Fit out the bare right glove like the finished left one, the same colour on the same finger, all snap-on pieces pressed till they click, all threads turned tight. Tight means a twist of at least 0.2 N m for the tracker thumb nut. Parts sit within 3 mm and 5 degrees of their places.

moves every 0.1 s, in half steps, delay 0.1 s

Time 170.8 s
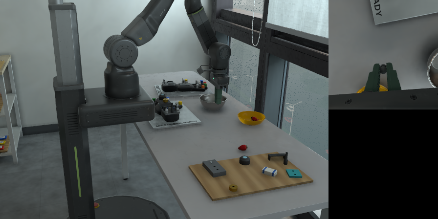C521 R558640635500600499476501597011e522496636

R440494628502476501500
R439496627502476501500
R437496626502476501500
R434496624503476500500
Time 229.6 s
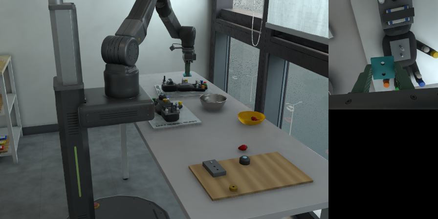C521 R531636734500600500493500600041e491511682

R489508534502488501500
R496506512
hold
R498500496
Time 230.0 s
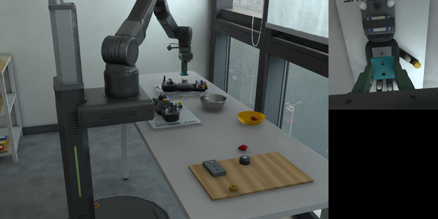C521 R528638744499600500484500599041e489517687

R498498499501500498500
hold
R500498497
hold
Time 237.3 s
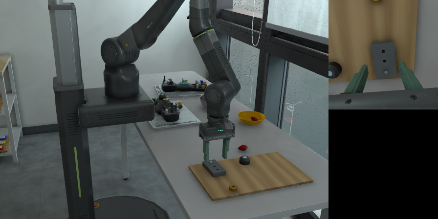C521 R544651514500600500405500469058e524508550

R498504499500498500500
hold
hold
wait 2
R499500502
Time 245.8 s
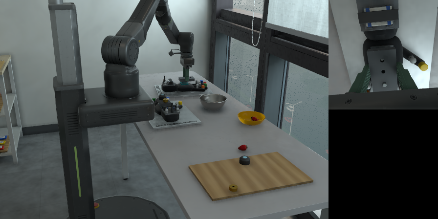C521 R531647743500600500485500599047e492523690

R498508499
hold
hold
R500500497
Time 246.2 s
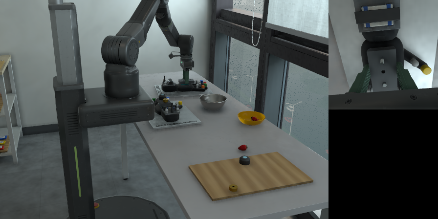C521 R531649743500600500485500599047e492524691

hold
R500500497500500500510
R500500497500500500508
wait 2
R498492499
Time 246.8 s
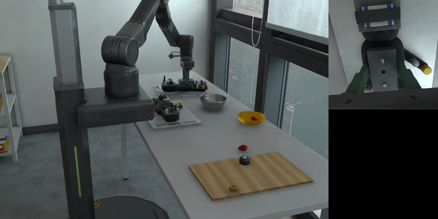C521 R531649743500600500485500599055e492524691

R498468499
R502444491
R516436457500498500500
R531446415500496500500
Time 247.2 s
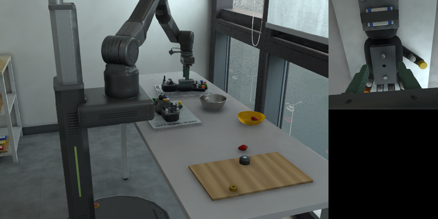C521 R531642742500600500484500599055e491520689

R541466385500494500500
R546482373500492500500
R545492368500492500500
R543494366500492500500
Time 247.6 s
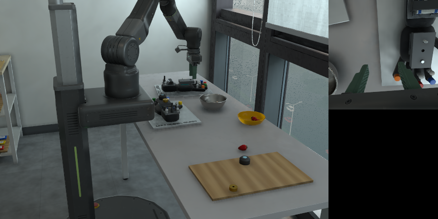C521 R540635718500600500480500598055e497508677

R542496365498492499500
R539498366498490499500
R536500363500490500500
R534500362500490500500
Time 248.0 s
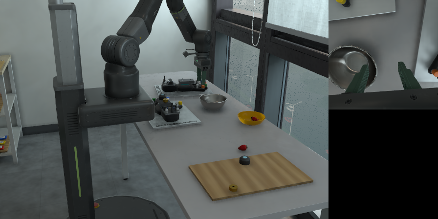C521 R549635689500600500473500596055e504500663

R531502362498490499500
R529502363497488500500
R529504363497488500500
R526504363500488500500
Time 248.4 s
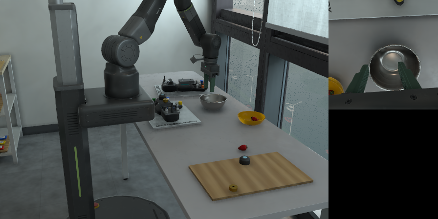C521 R557636657499600500464500593055e515495646

R521506362500488500500
R520506361498488499500
R520506361498488499500
R517506361498488499500
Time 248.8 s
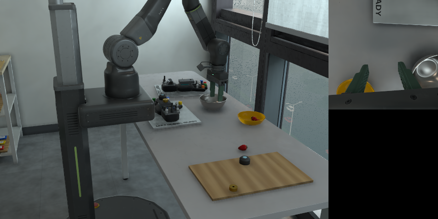C521 R561637631499600500457499590055e521494633

R513508360498488499500
R513508360498488499500
R510508361498488499500
R507508361498488499500
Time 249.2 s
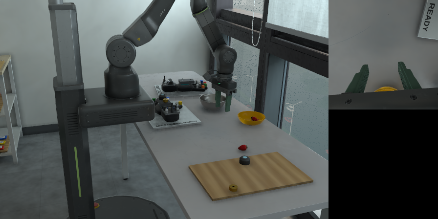C521 R564639598500600501448500585055e529495610

R504510361497488500500
R503510360499488502500
R501510362500488500500
R497510361498488499500
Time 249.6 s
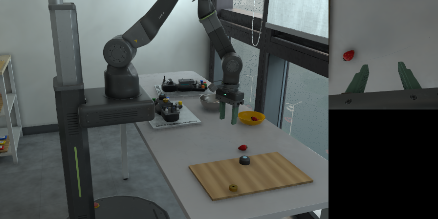C521 R564641572499600501442499581055e532498595

R494512361497488500500
R494512361497488500500
R491512361498488499500
R489512362498490499500
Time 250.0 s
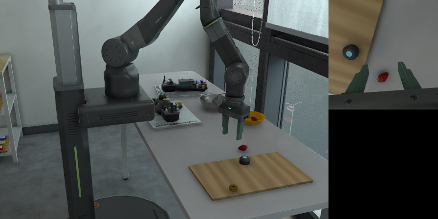C521 R563644538500600501434499575055e531504569

R486512362498490499500
R482514364497490500500
R479514364499492502500
R479516367500492500500
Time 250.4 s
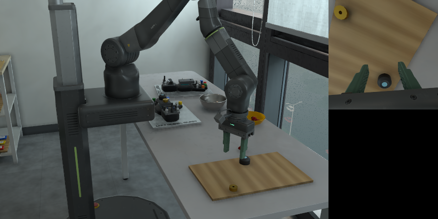C521 R560647512500600500429500570055e529510555

R479518377498492499500
R480518396498492499500
R485516425498494499500
R490514451498494499500
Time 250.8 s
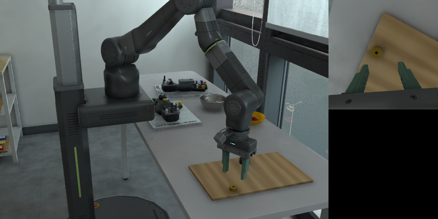C521 R555652486500600501425500566055e525522537

R494510478
R498506493
R500502500
R499500502
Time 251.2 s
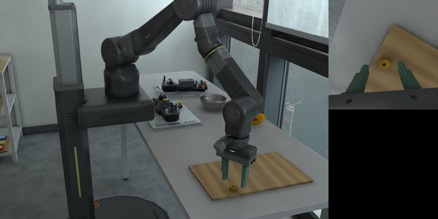C521 R555653483500600500424500564055e524524535

hold
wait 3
R499498504
hold
R499498504
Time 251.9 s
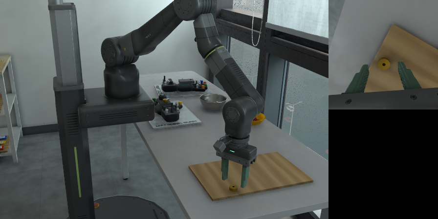C521 R555654483500600500424500565055e525524535

hold
hold
hold
R497516500500502500481
R496530502500504500500
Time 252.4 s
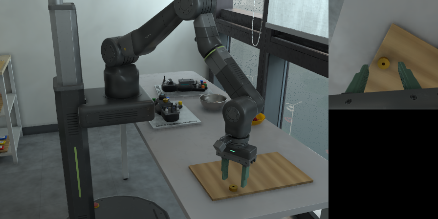C521 R555654483500600500424500565055e525524535

R496532502500504500500
R499520502
hold
R499502502
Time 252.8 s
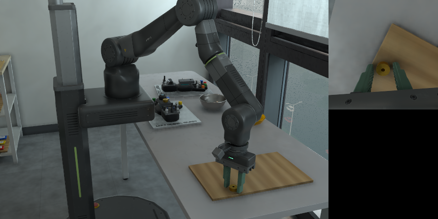C521 R554660484500600500425500566036e526528534

hold
hold
hold
hold
R499498502500500500464
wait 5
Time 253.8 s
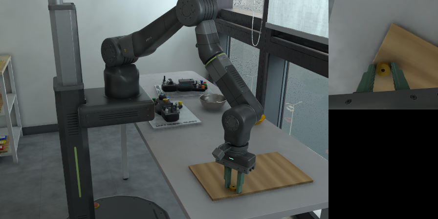C521 R555660484500600500425500566024e526528534

hold
hold
R500488510500494500500
R503472525500486500500
R511460557500478500500
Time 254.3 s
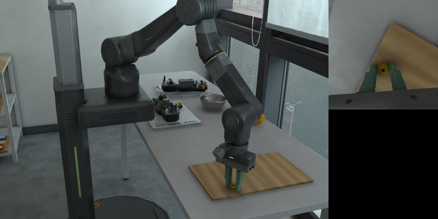C521 R555659485500600500423500564024e526528534

R519462593500472500500
R522468618500468500500
R520474630500466500500
R519476634500464500500
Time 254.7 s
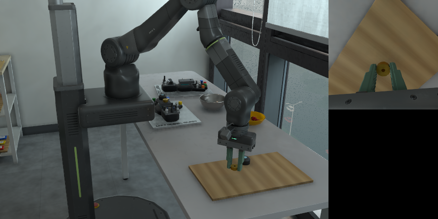C521 R559651505500600500411500547024e528517546

R518478636500462500500
R514480635502460501500
R511482635502458501500
R511482635501456498500
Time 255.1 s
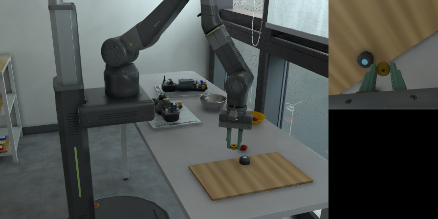C521 R563647534499600499402500519024e532508564

R508482636501454498500
R503482636500452500500
R503484636500452500500
R500484637502452501500
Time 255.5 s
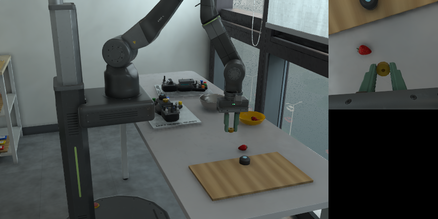C521 R565644563500600499401500485024e534501584

R498484636503450500500
R495486636503448500500
R493486636500448500500
R490486637500448500500
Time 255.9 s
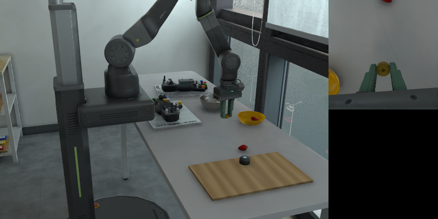C521 R564641592500600499414500450024e532497604

R487486637503446500500
R484488637503446500500
R483488636502448501500
R481488635502448501500
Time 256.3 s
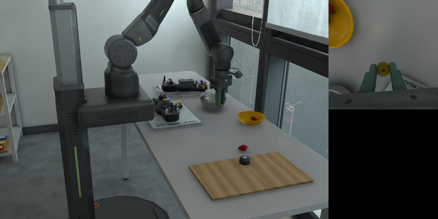C521 R562639621500600499440500420024e526495623

R480488636503446500500
R475490636501446498500
R474490634500448500500
R472490633502450501500
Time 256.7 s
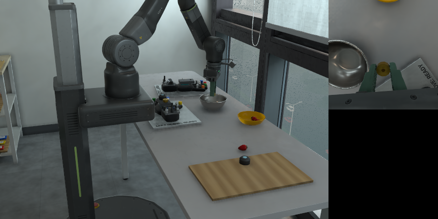C521 R557636650501600499475499403024e518494641

R468490632502450501500
R465492633502452501500
R463492631502452501500
R462494630503454500500
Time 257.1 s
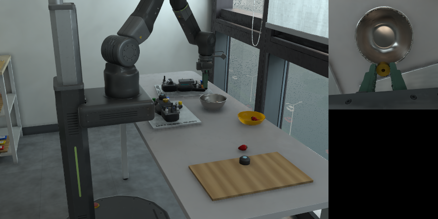C521 R550635678500600499511499401024e508496655

R459494628503456500500
R456494628500458500500
R454494627500458500500
R450498626502460501500
